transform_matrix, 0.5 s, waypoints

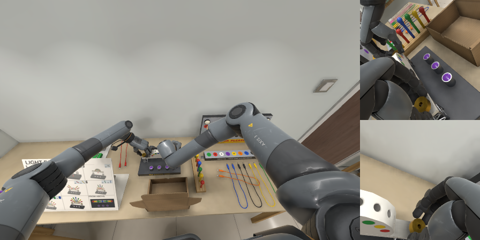R 562 -46 113, -1 0 -100, 85 -52 -1, 22, tips 16 27 124, 25 66 124, 6 65 124, -13 42 57. L 586 142 111, -1 0 -100, 24 97 0, 22, tips 17 -28 123, 25 -67 124, 6 -66 124, -14 -43 56. Base. Camera 133 -14 783, 73 -13 -67, -17 -99 0
right matrix: 0.522 0.853 -0.008 0.562 0.853 -0.522 -0.002 -0.046 -0.006 -0.006 -1.000 0.113; gripper: 0.022; thumb: 0.016 0.027 0.124; index: 0.025 0.066 0.124; middle: 0.006 0.065 0.124; ring: -0.013 0.042 0.057
left matrix: -0.970 0.243 -0.013 0.586 0.243 0.970 0.004 0.142 0.013 0.000 -1.000 0.111; gripper: 0.022; thumb: 0.017 -0.028 0.123; index: 0.025 -0.067 0.124; middle: 0.006 -0.066 0.124; ring: -0.014 -0.043 0.056
base: 0.000 0.000 0.000

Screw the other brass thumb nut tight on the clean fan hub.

right matrix: -0.253 0.967 -0.009 0.560 0.967 0.253 0.002 -0.046 0.005 -0.008 -1.000 0.117; gripper: 0.037; thumb: 0.016 0.020 0.123; index: 0.026 0.072 0.124; middle: 0.006 0.072 0.124; ring: -0.013 0.040 0.066
left matrix: -0.843 -0.538 -0.004 0.586 -0.538 0.843 0.011 0.143 -0.003 0.011 -1.000 0.114; gripper: 0.036; thumb: 0.017 -0.021 0.123; index: 0.026 -0.074 0.124; middle: 0.006 -0.073 0.124; ring: -0.013 -0.041 0.064
base: 0.000 0.000 0.001
